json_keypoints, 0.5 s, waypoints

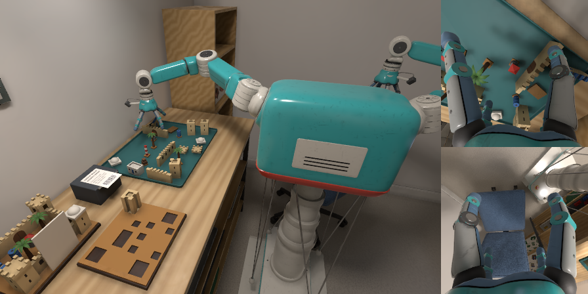R 345 -240 260, 0 0 -100, 0 100 0, 126, tips 0 -73 123, 72 0 123, 0 72 123, -72 0 123. L 142 751 101, -1 0 -100, 28 96 0, 126, tips 0 73 123, 95 0 110, 0 -72 123, -95 0 110. Base. Camera -759 158 632, 81 22 -54, 27 -96 1
{"right": {"points": [344.8, -239.7, 380.4, 344.7, -312.6, 260.3, 344.7, -166.5, 260.4], "thumb": [0.0, -72.6, 123.2], "index": [72.4, 0.0, 123.3], "middle": [0.0, 72.4, 123.3], "ring": [-72.4, 0.0, 123.3]}, "left": {"points": [142.3, 751.4, 220.8, 162.0, 821.3, 100.5, 121.3, 680.9, 101.1], "thumb": [0.0, 72.6, 123.4], "index": [94.7, 0.0, 110.0], "middle": [0.0, -72.4, 123.0], "ring": [-94.6, 0.0, 109.8]}, "base": [0.0, 0.0, 0.000]}

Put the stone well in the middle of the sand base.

{"right": {"points": [344.6, -239.7, 380.4, 344.5, -312.6, 260.4, 344.5, -166.5, 260.5]}, "left": {"points": [142.3, 751.4, 220.8, 158.4, 808.8, 100.6, 124.9, 693.4, 101.0], "thumb": [0.0, 56.9, 123.8], "index": [96.2, 0.0, 108.5], "middle": [0.0, -53.7, 123.5], "ring": [-95.9, 0.0, 108.6]}}
